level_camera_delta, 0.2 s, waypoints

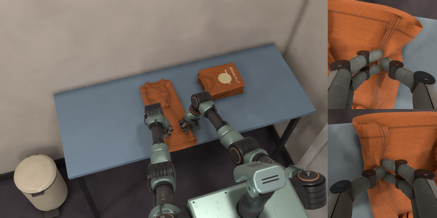R 127 1572 923, -20 98 -4, -94 -21 -26, 0, tips 0 -4 142, 12 7 145, -12 8 145. L 12 1573 887, 19 98 7, -91 20 -37, 0, tips 0 5 142, 12 -8 145, -12 -8 145. Base. Camera 1616, 1 84 55, 100 -1 0

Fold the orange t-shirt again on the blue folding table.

R494500498498502504500t500515492i500486494m500485493 L506502502501497496500t500486492i500515493m500515493 B499500500
